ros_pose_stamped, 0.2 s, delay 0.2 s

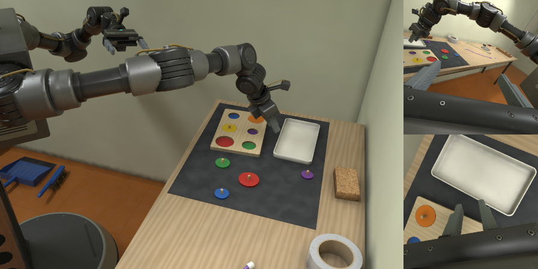R 789 -339 64, 46 -6 -89, -12 -99 0, 30. L 451 53 232, 1 -100 -10, -99 -3 16, 110. Camera 110 -1174 778, 37 73 -58, 90 -44 1
right_pose: {position: {x: 0.7888, y: -0.3387, z: 0.0637}, orientation: {x: 0.970, y: -0.057, z: 0.237, w: 0.016}}
right_gripper: {position: 0.0303}
left_pose: {position: {x: 0.4509, y: 0.0532, z: 0.2318}, orientation: {x: 0.566, y: -0.476, z: 0.438, w: 0.510}}
left_gripper: {position: 0.1100}

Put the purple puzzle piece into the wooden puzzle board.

right_pose: {position: {x: 0.7760, y: -0.4393, z: 0.0627}, orientation: {x: 0.960, y: -0.120, z: 0.251, w: 0.033}}
left_pose: {position: {x: 0.4508, y: 0.0529, z: 0.2318}, orientation: {x: 0.566, y: -0.477, z: 0.438, w: 0.510}}
